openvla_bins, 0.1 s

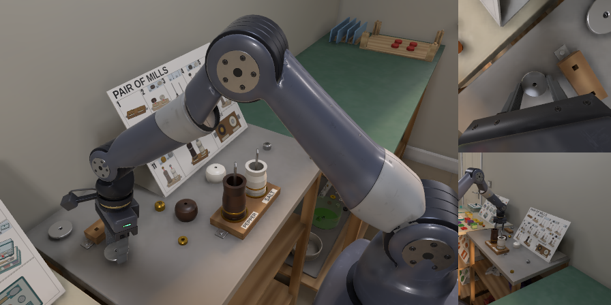R -244 207 791, -13 87 48, -59 -45 66, 51. Base. Camera 648, 1 -82 -58

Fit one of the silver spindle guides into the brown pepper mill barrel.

134 118 123 129 131 130 96 128 128 128
